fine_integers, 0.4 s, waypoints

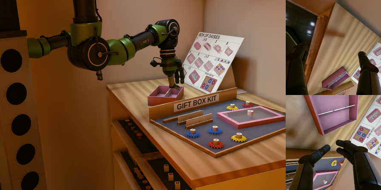R 484 -305 109, 59 0 -81, 80 14 58, 14, tips 0 -16 145, 12 15 146, -12 15 146. L 573 130 109, 33 -17 -93, 88 -29 37, 126, tips 0 75 146, 12 -74 147, -12 -74 147. Base. Camera -574 -872 413, 78 55 -28, 57 -82 -3
48428,-30486,10864,17107,19721,5574,1382,0,-1623,14529,1152,1473,14627,-1152,1465,14622,57298,13023,10926,22719,16225,2432,12610,0,7540,14558,1151,-7449,14671,-1152,-7387,14674,0,0,0

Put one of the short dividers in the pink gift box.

44914,-34774,10873,22779,13161,6706,1414,0,-1630,14525,1152,1441,14630,-1151,1433,14624,57291,13041,10923,22705,16219,2420,12595,0,7545,14483,1151,-7440,14677,-1151,-7339,14696,3,-14,5
